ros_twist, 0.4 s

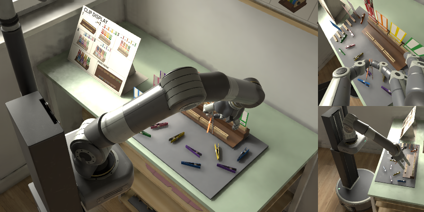R 582 20 180, -2 55 -84, 81 -48 -33, 2, tips 0 -15 175, 30 98 175, 0 11 176, -30 96 176. Base. Camera -231 -852 1361, 38 61 -69, 84 -54 0

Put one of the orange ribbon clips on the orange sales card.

twist: {linear: {x: 0.102, y: 0.130, z: 0.113}, angular: {x: 0.77, y: -0.41, z: 0.26}}
gripper: {position: 0.000}
thumb: {thumb_x: 0.000, thumb_y: 0.000, thumb_z: 0.000}
index: {index_x: 0.000, index_y: 0.000, index_z: 0.000}
middle: {middle_x: 0.000, middle_y: 0.000, middle_z: 0.000}
ring: {ring_x: 0.000, ring_y: 0.000, ring_z: 0.000}
cmd_vel: {linear: {x: 0.000, y: 0.000}, angular: {z: 0.000}}
